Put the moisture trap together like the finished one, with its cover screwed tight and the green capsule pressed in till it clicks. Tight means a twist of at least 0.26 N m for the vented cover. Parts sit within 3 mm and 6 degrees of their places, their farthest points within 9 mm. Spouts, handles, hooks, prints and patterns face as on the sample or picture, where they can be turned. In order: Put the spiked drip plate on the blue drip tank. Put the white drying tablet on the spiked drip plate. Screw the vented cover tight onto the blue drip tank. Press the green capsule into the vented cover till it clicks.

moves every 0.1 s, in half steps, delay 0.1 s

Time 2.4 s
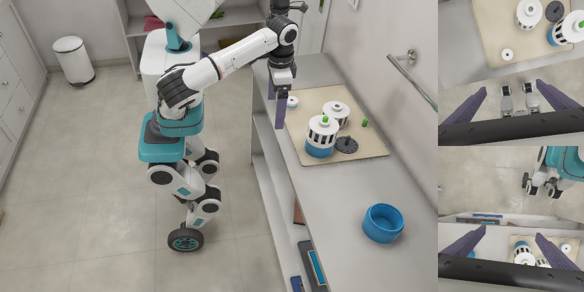C546 R540670442500600500497500600128e474622412 L553680534500600500503500400128e512627595

hold
B500500498
B499500493
B498500485
B498500477
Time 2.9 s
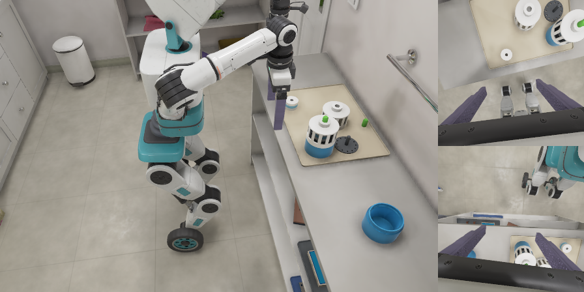C546 R539670441500600500498500600128e473622412 L553680532500600500502500400128e512627594

R498500499 B497500470
L501500498 B496500463
R498500499 B496500456
B495500450
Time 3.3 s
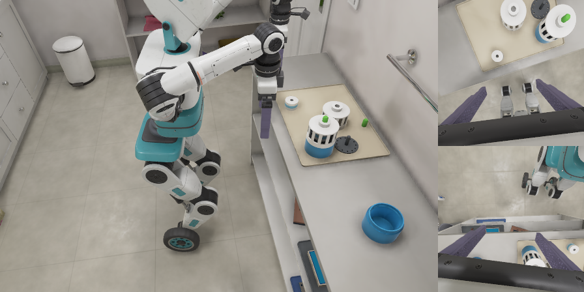C546 R528670431500600500508500600128e461622410 L552680521500600500492500400128e517627588

B494500444
R498500499 L498500499 B494501439
B493501434
B493501429
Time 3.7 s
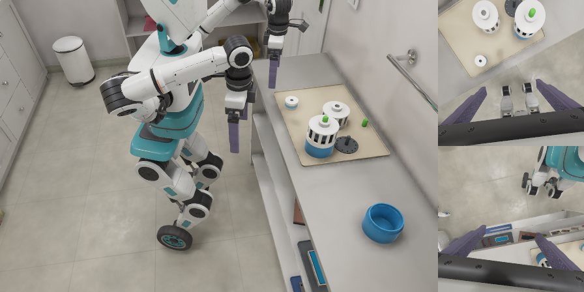C546 R508670418500600500526500597128e439622408 L547680502500600500474500403128e524627575

B493500426
B492500423
B492500420
B492501418
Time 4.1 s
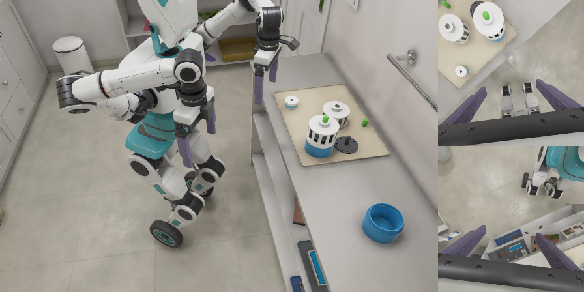C546 R475670405500600500550500587128e403622414 L534680476500600500450500413128e531627550

L500500500 B492501417
R500500500 B491501417
B491501418
B492501419
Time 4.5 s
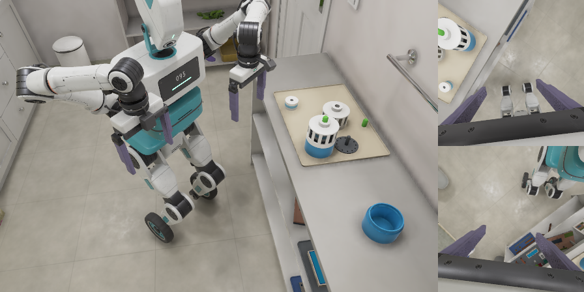C546 R444670401500600500568500574128e380622424 L518680458500600500432500426128e532627533

L500500500 B492500420
B492500422
B493500425
B493501429
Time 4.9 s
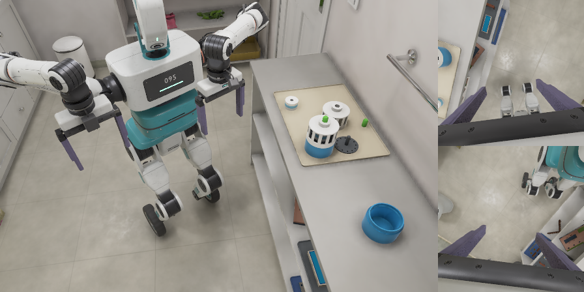C546 R411670405500600500583500555128e354622443 L496680442500600500417500445128e527627511

B493501434
L502500501 B494501439
B495500444
B495500449
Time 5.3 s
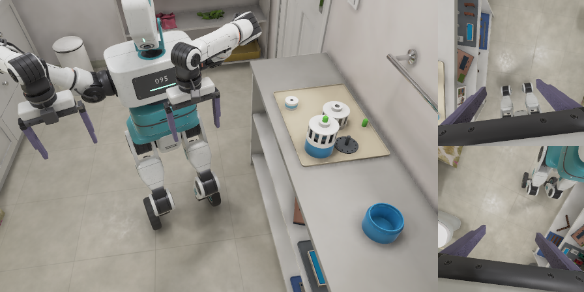C546 R383670415500600500593500536128e333622468 L474680432500600500407500464128e519627491

B495500456
R502500501 B496500463
B497500470
L503500499 B498500477
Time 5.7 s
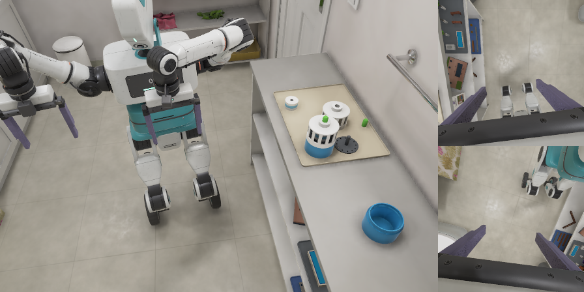C546 R370670422500600500597500525128e327622479 L462680430500600500403500475128e514627484

R501500498 B499500484
B499500491
B501500500
B508500512
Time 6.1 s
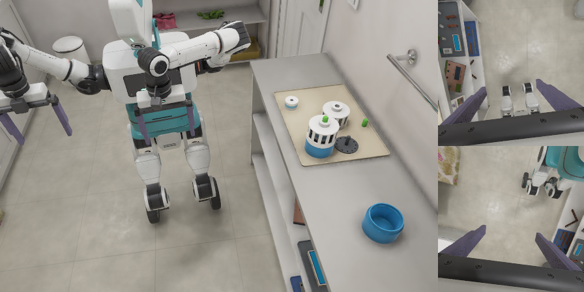C546 R366670425500600500598500521128e324622485 L458680429500600500402500479128e511627481

B517500524
R505502493 L505504496 B525501536
B533502547
L503500499 B539502557
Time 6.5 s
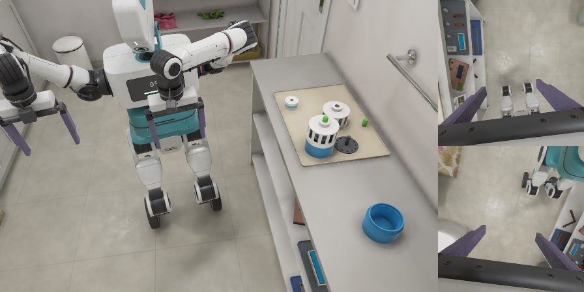C546 R380670409500600500595500531128e333622464 L472680423500600500405500468128e519627480

R503500499 B544502564
R503500499 B549503570
B552504574
B553504576
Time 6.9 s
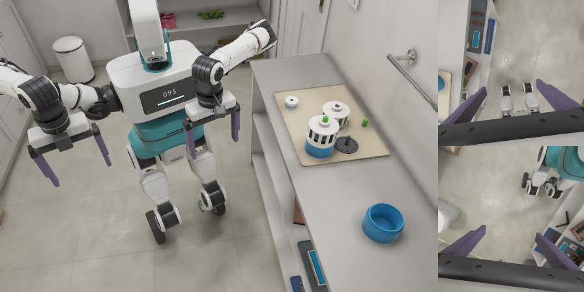C546 R409670385500600500588500548128e349622436 L497680415500600500412500452128e531627480

B552504576
L501500503 B550503574
B547503569
B543503563
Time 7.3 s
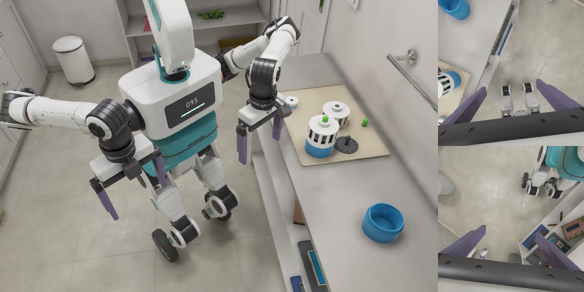C546 R457670361500600500573500569128e390622391 L534680413500600500427500431128e552627485

B537502554
B530501544
L496498499 B523501533
R496498499 B515501522
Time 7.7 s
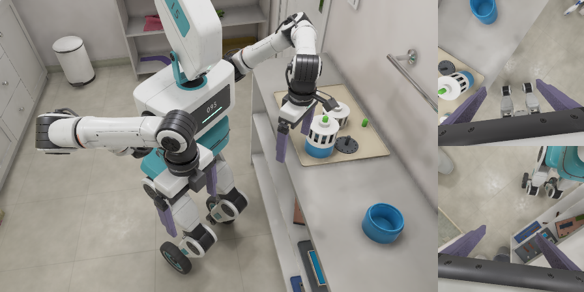C546 R483670354500600500563500577128e411622377 L552680415500600500437500422128e560627488

B506500510
R494500501 L497498501
L496498499
hold
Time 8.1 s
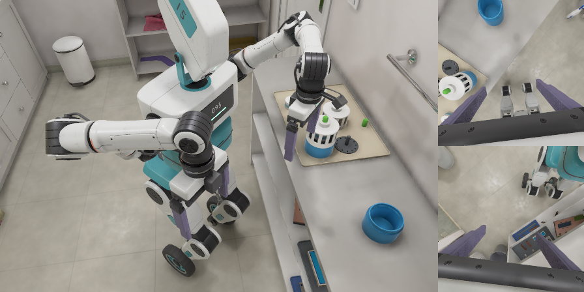C546 R487670353500600500561500579128e418622372 L556680416500600500439500421128e563627490

hold
hold
hold
R500508500501508496500 L502500501
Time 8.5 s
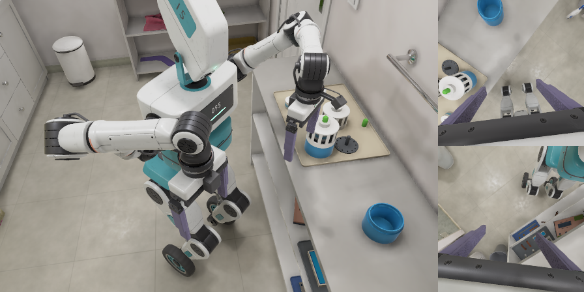C546 R488670353500600500561500579128e417622372 L556680416500600500439500421128e563627489

R503516499503516492500 L504502501
R504518501505524489500 L506504502
R506518502506530487500 L510506502
R508520503507534486500 L515506506500498500500
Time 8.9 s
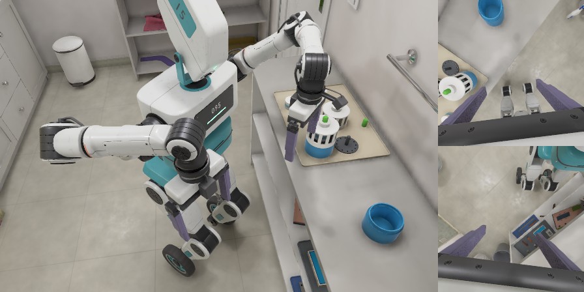C546 R488674353507600502571494570128e414624372 L557681416500600500439500421128e563627490

R508520503507534486500 L518508505
R508520503507534486500 L523510506500498500500
R509520501510534485500 L527510507
R510520502512534486500 L531512507500498500500
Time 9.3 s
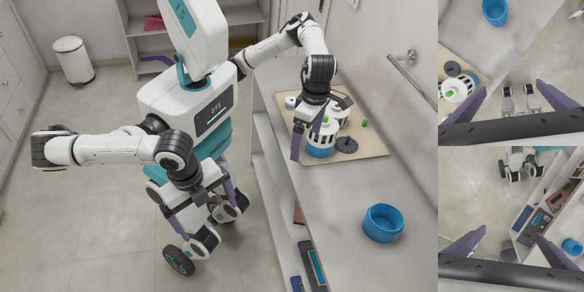C546 R490678354518598505586482548128e408628371 L561683418500600500440500420128e565628491

R510518502512530486500 L531514507
R506510502507518493500e485524490 L520510506
Re496522485
R500500500500502500500e500522483 L500500500500500500460
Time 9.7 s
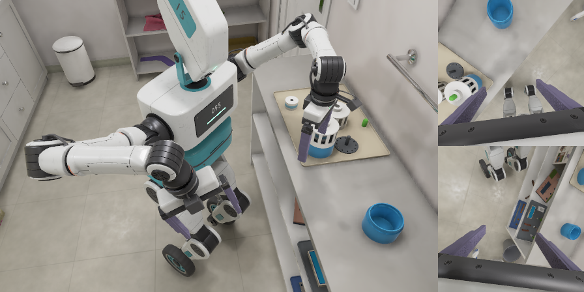C546 R492681354526596508591473531128e403634368 L566685419500600500441500419128e568631493

R503504499503510495500e493526485 L510504502500498500460
R507512500510522490500 L525512505500498500460
R513518502515530489500 L535516509
R515518503516532487500 L535516512500498500460
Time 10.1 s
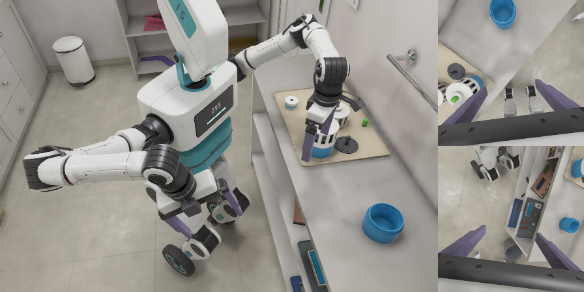C546 R493683354532594509592467518128e401639366 L570687420500600500441500419114e569631494

R515516503516532487500 L533516516500498500460
R512516504518532488500 L532516517501498498460
R512516504520532489500 L532516520501498498460e509502518
R515514503520530489500 L530518520500498500466
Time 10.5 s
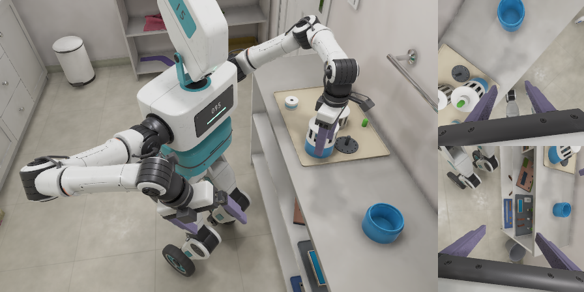C546 R496687355543589512590458490128e397646364 L577690423500600500443500418061e572634497

R518514503520528489500 L530516520
R518514503521528488500 L528518522
R517514504522530489500 L528518522500498500500
R517512504524528490500 L527518524
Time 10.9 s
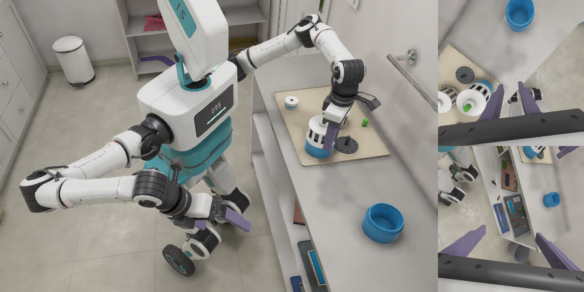C546 R500690356554583515581454464128e394655363 L584694428500600500443500418038e574636502

R518512505524526490500 L526516525
R519512504524526490500 L526516525500498500500
R518510503526526491500 L525516524
R518510503526526491500 L525518527500498500500
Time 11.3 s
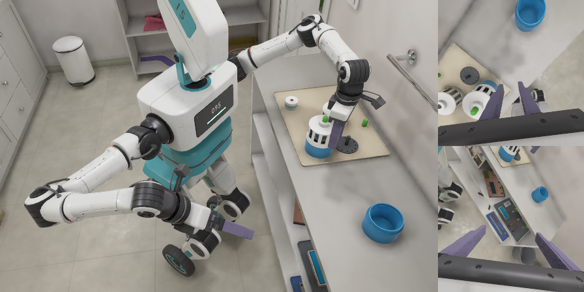C546 R504692357563576518568457440128e392666360 L589698434500600500445500417038e577638507

R519510504527526489500 L525518527
R519510504528524491500e525592493 L523518526501498498500e506504523
R519510504529524493500 L522516528e503502524
R519508504530522492500 L524514529500498500500
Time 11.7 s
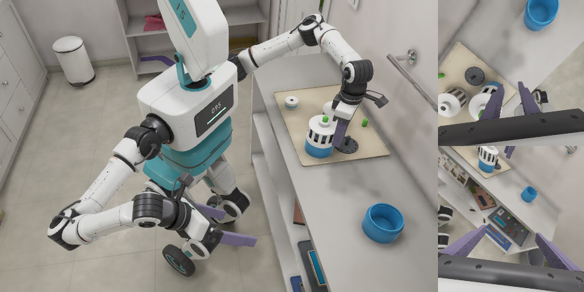C546 R508694357572567520552468421128e398689357 L595702439500600500446500416038e579640512

R519508504530522492500 L524518529
R519508504530522492500 L524518529500498500500
R521506505530520492500 L521516529
R521506505530518492500 L521516529500498500500
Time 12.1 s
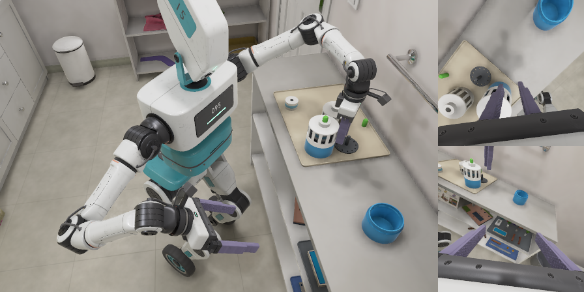C546 R512696358579557522536486408128e399699359 L600705446500600500447500415038e581642518

R521508505525514493500 L522518528
R521508505515508496500 L522518528500498500500
R533514506508504498500 L521516529
R549520507 L523518530500498500500
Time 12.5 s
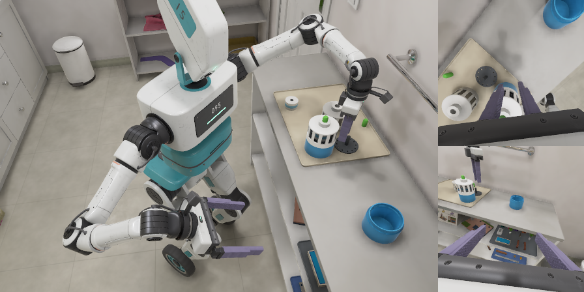C546 R517698359583550523527499404128e400705361 L604709452500600500448499415038e582645523

R568530511e542502478 L524518529
R587536514e573528475 L522518528500498500500
R601540516e592542479 L521520526
R602542517e597546487 L521520529501498498500
